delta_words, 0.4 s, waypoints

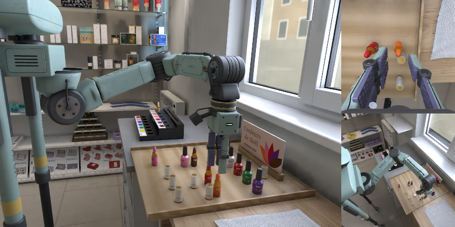R 135 294 612, 0 100 0, 21 0 -98, 35. Base. Camera 402, 1 25 97, 100 -2 0

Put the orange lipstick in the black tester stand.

R down 57 near 1 tipaway 0 B500500500
